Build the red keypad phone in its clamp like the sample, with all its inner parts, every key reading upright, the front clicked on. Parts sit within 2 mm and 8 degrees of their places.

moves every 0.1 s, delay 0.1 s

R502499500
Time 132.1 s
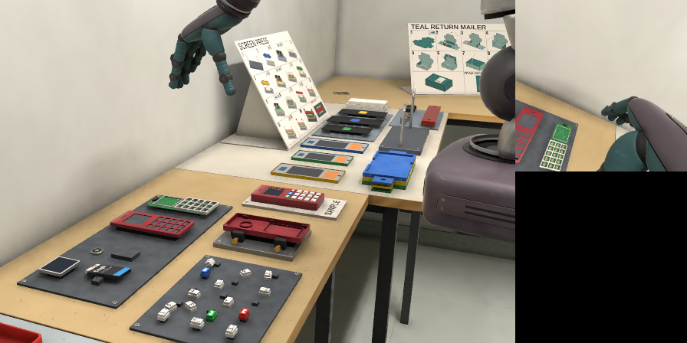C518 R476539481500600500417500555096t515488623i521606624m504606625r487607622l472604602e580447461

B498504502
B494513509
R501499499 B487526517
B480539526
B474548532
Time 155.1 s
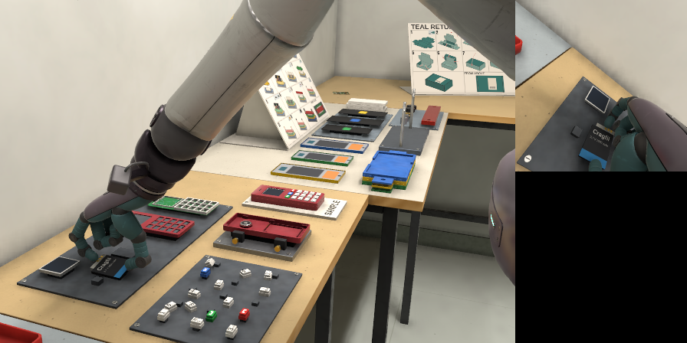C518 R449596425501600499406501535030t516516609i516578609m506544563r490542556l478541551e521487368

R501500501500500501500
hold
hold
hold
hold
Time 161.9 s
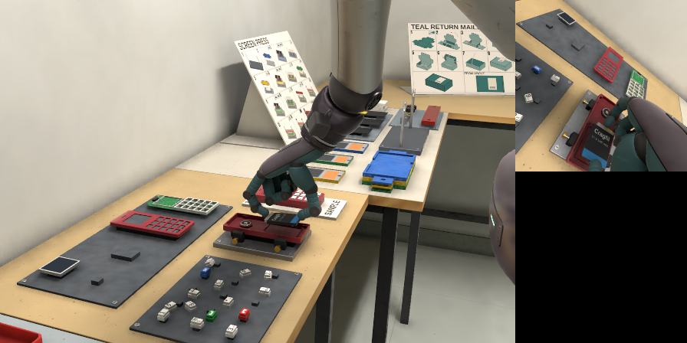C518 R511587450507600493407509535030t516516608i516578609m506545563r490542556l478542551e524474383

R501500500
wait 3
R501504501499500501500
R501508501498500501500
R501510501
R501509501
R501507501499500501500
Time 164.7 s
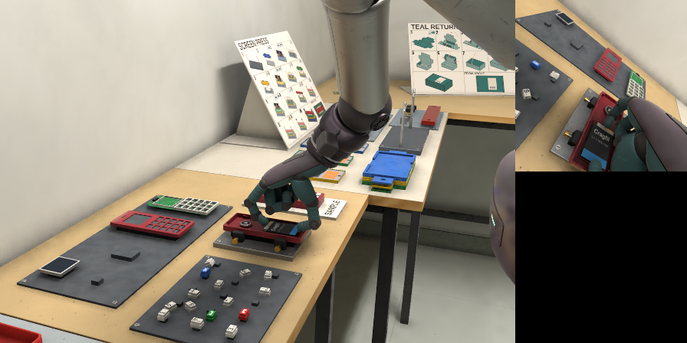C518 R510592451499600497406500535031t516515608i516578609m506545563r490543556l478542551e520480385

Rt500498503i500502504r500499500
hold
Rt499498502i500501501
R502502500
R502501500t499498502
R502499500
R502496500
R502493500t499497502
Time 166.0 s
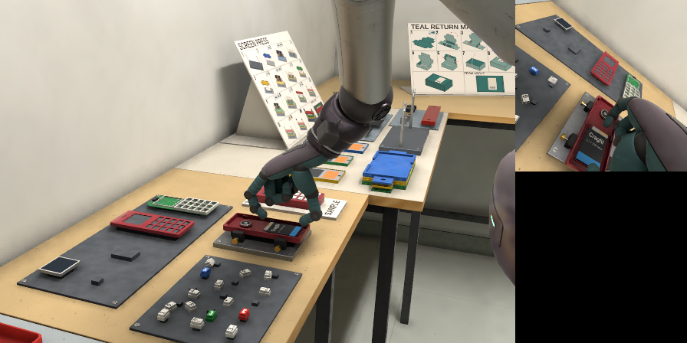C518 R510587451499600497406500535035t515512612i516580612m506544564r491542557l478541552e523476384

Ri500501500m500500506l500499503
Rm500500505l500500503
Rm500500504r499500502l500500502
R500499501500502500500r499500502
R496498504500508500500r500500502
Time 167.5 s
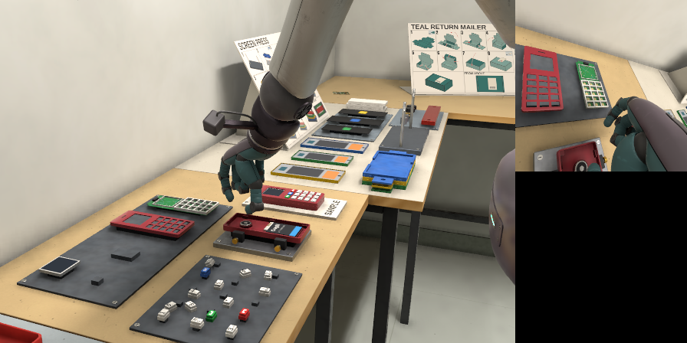C518 R491588465499600498454501589035t515512611i515581612m506544574r490541566l479540559e529466394

R451495538501544499500e489522555
R453499536499545499500
R459503531499542499500
R466508526499538499500
R477513517499529499500
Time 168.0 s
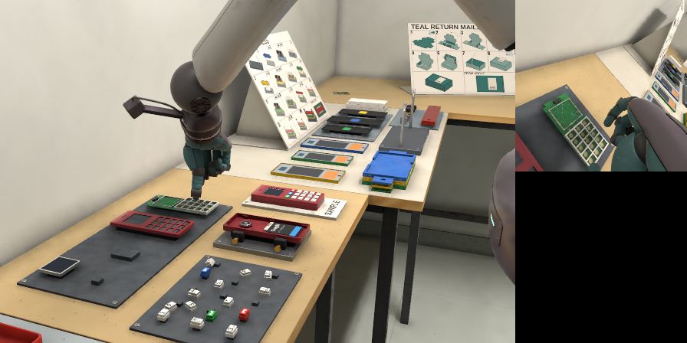C518 R472586480499600501508499600035t515512611i515581612m506544574r490541566l479540559e525472415

R487515510499520499500
R495512504500511500500
hold
hold
R501501500
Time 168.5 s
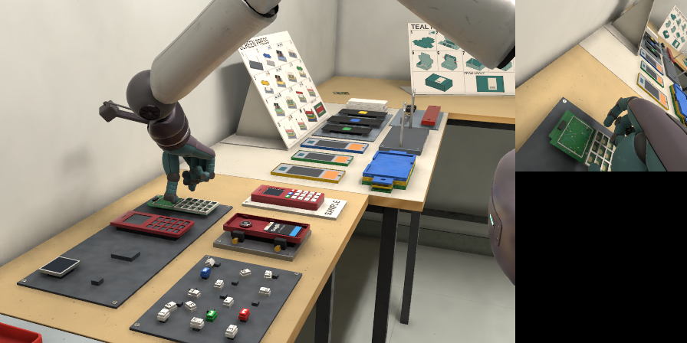C518 R466591484500600500535500594035t515512611i515581612m506544574r490541566l479540559e519485420

hold
hold
R501503500
R501507499
R501509499500501500500
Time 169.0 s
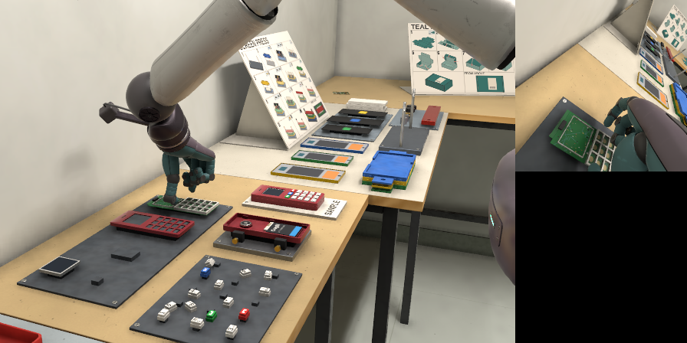C518 R466591484500600501535499594035t515512611i515581612m506544574r490541566l479540559e519485420

R501509500
R501507500
R501506500
hold
hold
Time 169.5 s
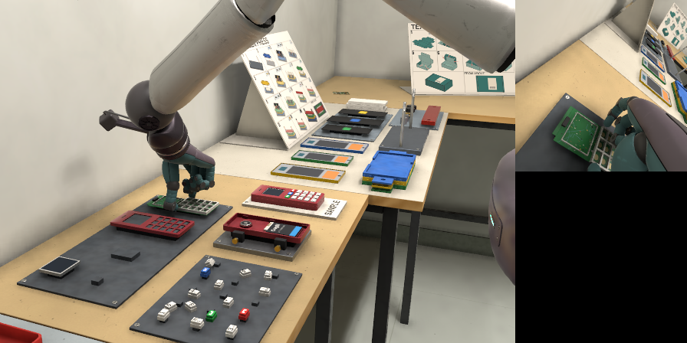C518 R466595484500600501536499593035t515512611i515581612m506544574r490541566l479540559e518488420

hold
hold
Rt502505495i501495495
hold
Rt500501500i499500500
Rt499500503i500499502m500500499
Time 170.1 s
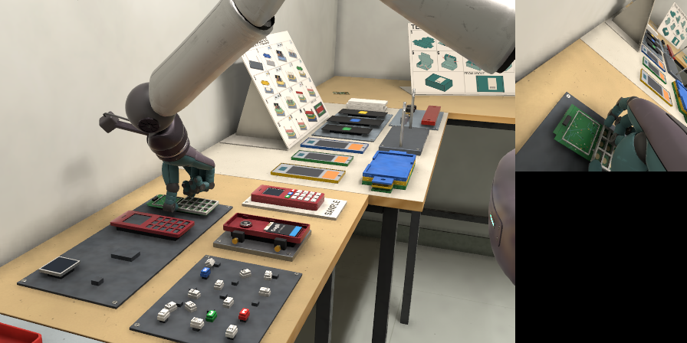C518 R466595484500600501536499593030t516516608i516579608m506544574r490541566l479540559e518488420

Rt499502502i500496501m500500497r500500497l500500498
hold
R501496500t500504500i501495499m500500497r500500497l500500497
R502489500m500500497r500500497
R507480496t500505499i501495499m500500497r500500497l501500498
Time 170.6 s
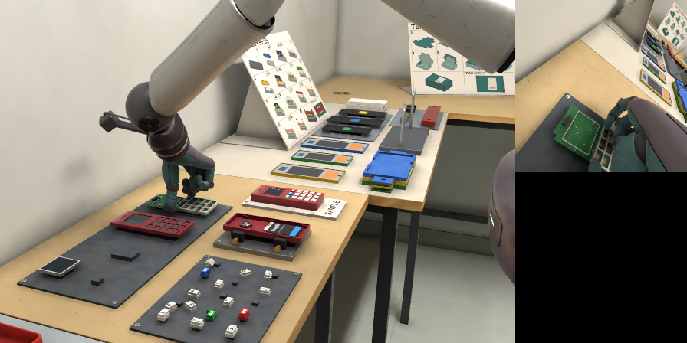C518 R466595484500600501536499593031t515515610i516578610m506544571r490540563l479540557e518488420

R515472489499500500500t500506499i500495499m500500497r500500497l501501498
R528472478m500500497r500500497l500501498
R541478467498500500500m500500497l500500498e523455480
R552486458m500500497r500501497l500500498e525455475
R558493453498499500500m500500497l500501498
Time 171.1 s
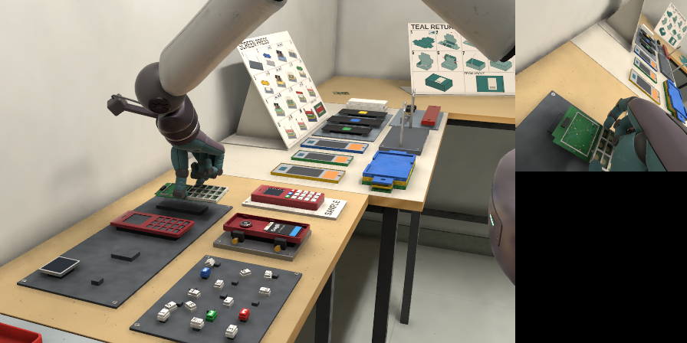C518 R472587479500600500536500593030t515516610i516577610m506544566r490540559l479540553e522477416

R561496451498499500500
R561498451m500501499r499501499l500501499
R557499454498500499500
R551499460
R539501469498500499500
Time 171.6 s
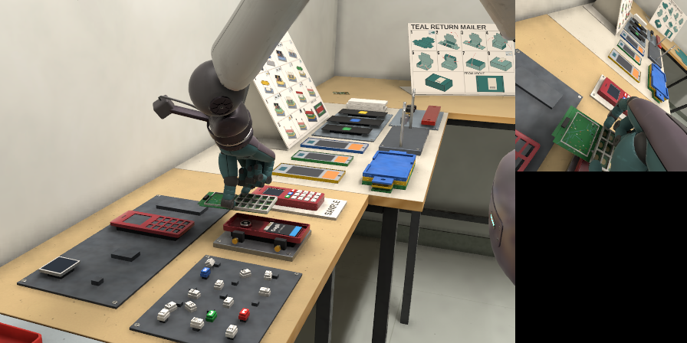C518 R494585461500600498535502594030t515516610i516577610m506545563r490542556l478542551e532463404

R527504480
R516505489
R508504495
R504502498
hold
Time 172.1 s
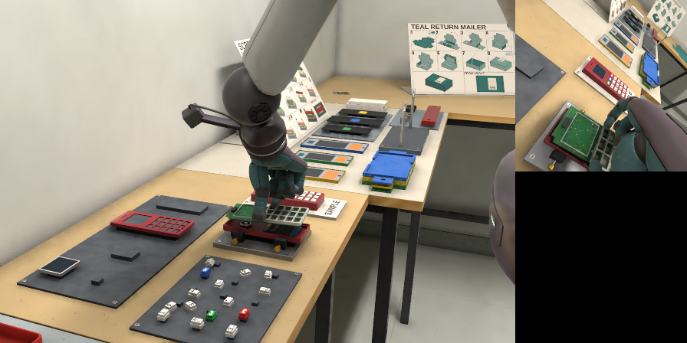C518 R505586452500600496535503594030t515516610i516577610m506545563r490542556l478542551e536459399

hold
hold
R501504501495502503500
R501508502491503506500
R501510503490503506500
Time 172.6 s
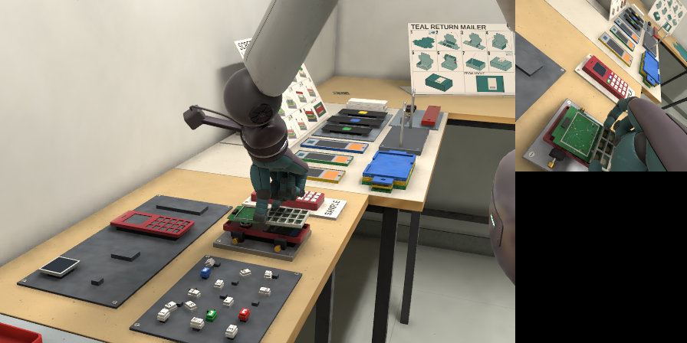C518 R505587452499600494536506593030t515516610i516577610m506545563r490542556l478542551e536459400

R501509502493501505500
R500507501
R501505500499500501500
R500503501
R499502501
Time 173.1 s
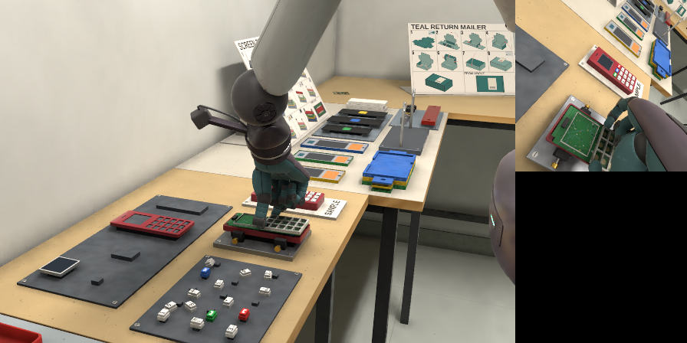C518 R505590452495599487537514592030t515515610i516577609m506545563r490542556l478542551e536459405

R499502502e499502505
R500502503
R501502502501500501500
R501502501502500501500t501507497i500498501r500501499
hold
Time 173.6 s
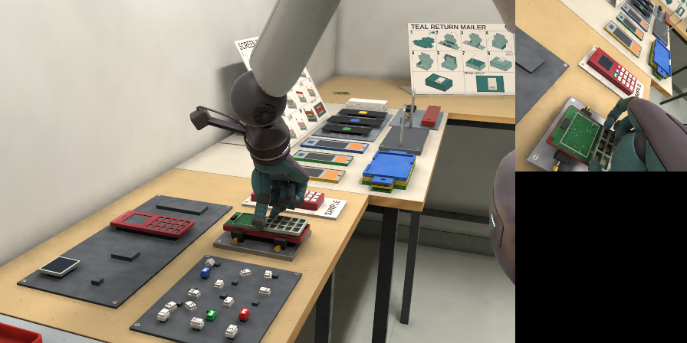C518 R504590453494599488537513592030t515515610i516575608m506545563r490542556l478542551e536459406

R501502499
hold
hold
R502502500
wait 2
R502499500
R502496500500500500500
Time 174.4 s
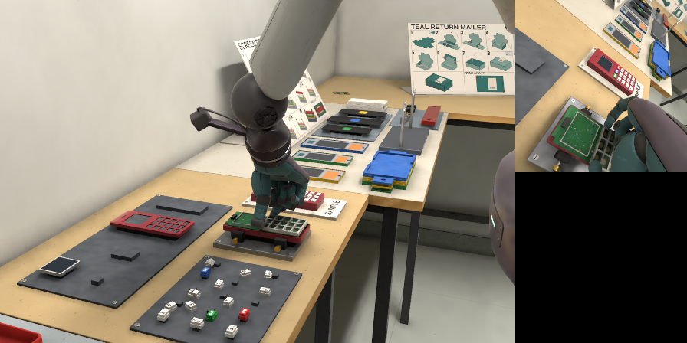C518 R504590453494599490537512592031t515515609i516576608m506545563r490543556l478542551e535460404

R502495501502500499500
R503495502503500497500
R502496502503500497500i501495499
hold
hold
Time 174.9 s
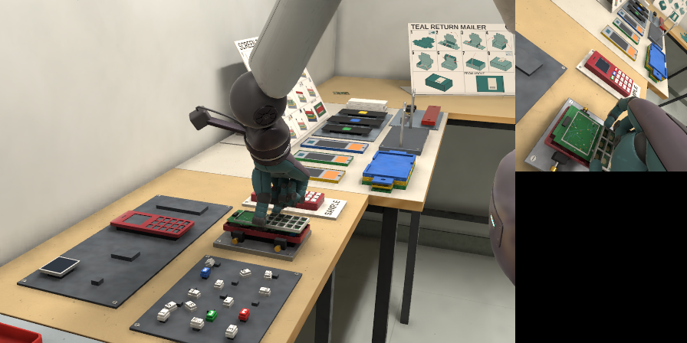C518 R505589453496600492537509592031t515516609i516578610m506545563r490543556l478542551e535459403

hold
hold
R501500499503500499500
R501501498504499498500
R501502498504499497500
R501503499
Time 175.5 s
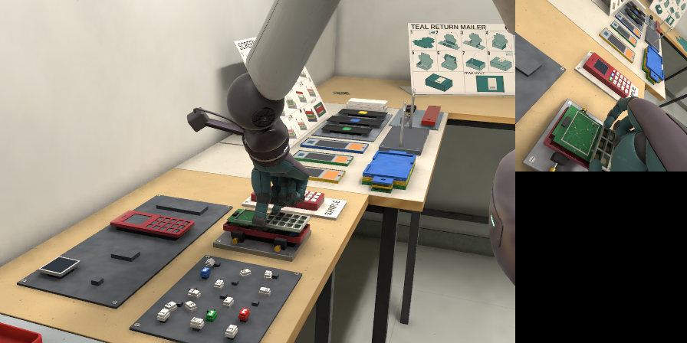C518 R505589453498600494537506593030t515516609i516578610m506545563r490543556l478542551e534460401

R501503500502500499500
R501503501
R500502501
R499501501
R498500500
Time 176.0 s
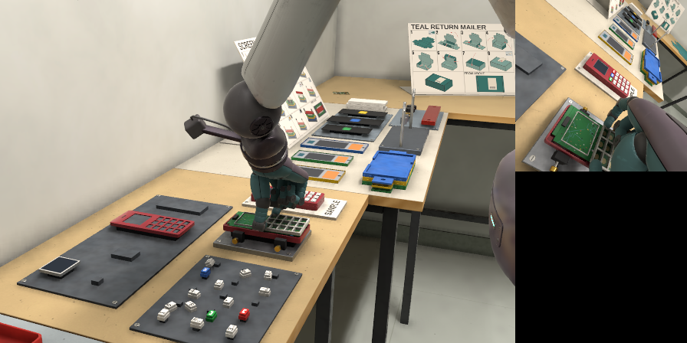C518 R505590453500600497537503593030t515516609i516578610m506545563r490543556l478542551e533462399

R499500498
R500500498500500501500
R501501498500500502500
hold
R502500500
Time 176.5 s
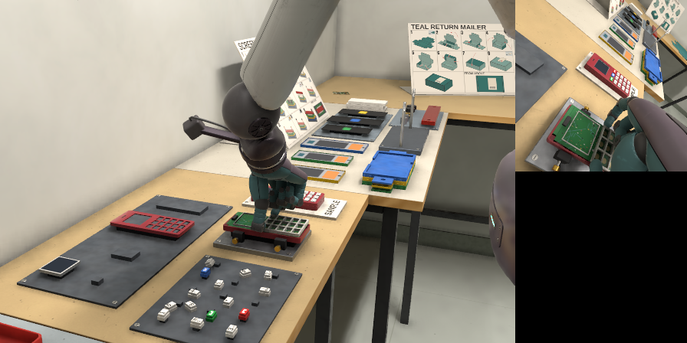C518 R504591453499600498537503593030t515516609i516578610m506545563r490543556l478542551e532462399

hold
hold
Rt500504499i500495499
Rt500501500i500498500
R501500500t500499502i500501502
Rt500498503i500502503
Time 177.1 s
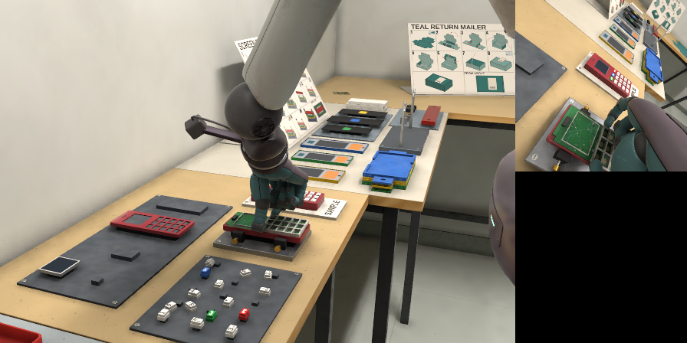C518 R505591452498600498537503593031t515516609i516579610m506545563r490543556l478542551e533462398

Ri500502503
hold
Rt500499501
R501499500
R501498500t500499501
R501495500
R501491501
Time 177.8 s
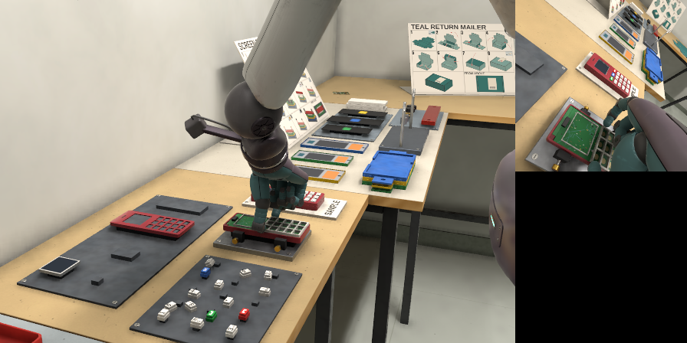C518 R505590452498600497537503593034t515514612i516581613m506545563r490543556l478542551e533462399

R501486501t500499500m500500502r500499501l500499501
R502484501m500499505r500499502l500500503
R502487501t500498500m500498507r500498506l500499503
Ri499501499m500499507r500499504l501498506
Rm500500506
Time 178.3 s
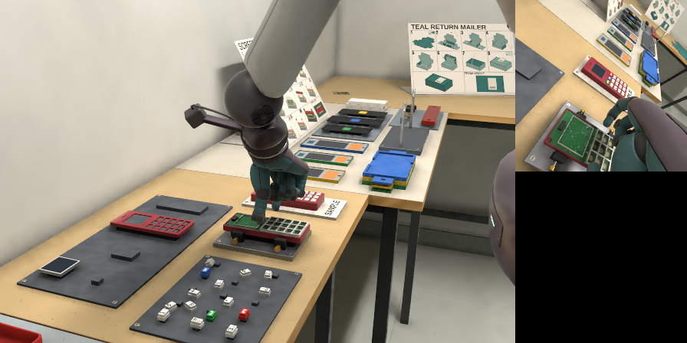C518 R505586452498600497537503593034t515513612i516581613m506544568r490541559l478541554e536459398

Rr500500505l500500503
R501499500l500500502
hold
R500499500500499500500t501505495i501495495
R498498499500493500500r500500501
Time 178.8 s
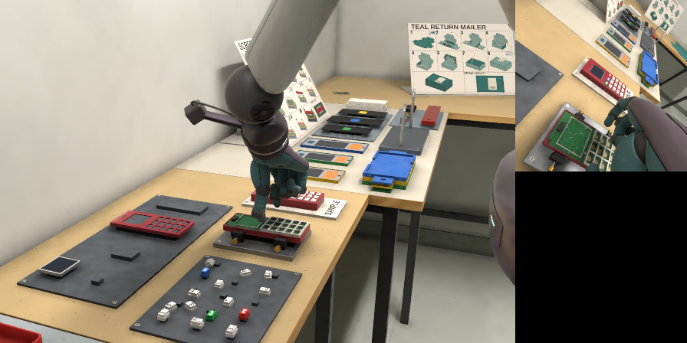C518 R505585452498600497537503593036t515512612i515582613m506544574r490540565l478539559e536458398

R494498498500486500500t500501500i500499500
R489498496500477500500t500502499i500498499m500500499r500500499l501500499
R483498494500471500500t500499499i500501500m500500501r500499500l501500500
R478499491500467501500t500502499i500498499m499500500r500500499e503496494
R473499489500464501500t500504499i500496499m500500497r500501498l500500498e502498493
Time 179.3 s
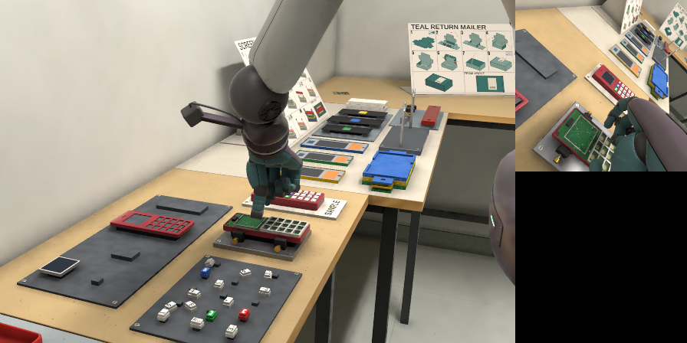C518 R502585452499600497519503598029t516517608i516577608m506544574r490540565l479539559e537457397

R468499487500461501500t500506499i501494498r500500497
R464499486500458500500t501499499i500501499m500500501r500500501l500500501
R461499485501456500500m500500503
R459500485501454501500t500497500r500500502
R459500484500453501500r500500501
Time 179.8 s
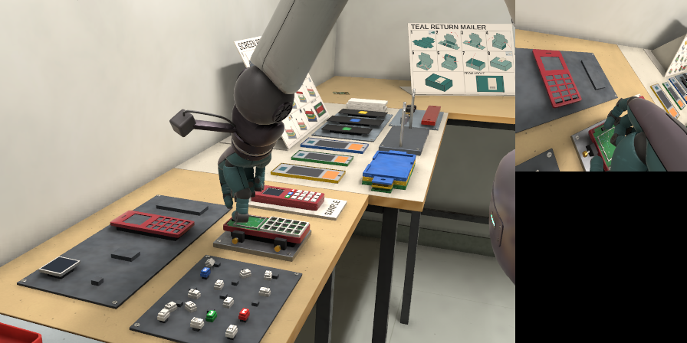C518 R489585447500600497468503595026t516518607i516576607m506543573r490540565l479539559e538457394

R459500483500452500500
R458498483500451500500e476536454
R458498483501450501500
R457497483501449502500
R457497484500449502500
